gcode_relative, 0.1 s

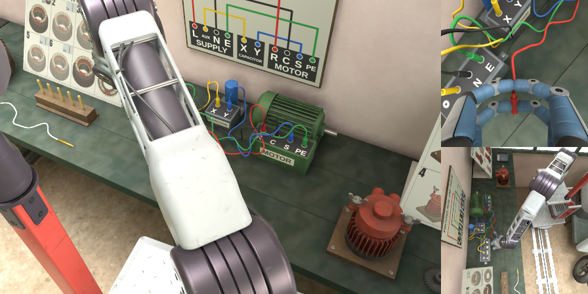R 725 417 72, 31 -23 -92, -81 -57 -13, 0, tips 19 -7 130, 18 5 130, -18 10 129, -18 -11 129. Base. Camera -11 -83 965, 59 26 -76, 37 -93 -2

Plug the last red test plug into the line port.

G91 G1 X7.1 Y10.1 Z8.8 A-4.0 B-3.9 C3.0 S0.0
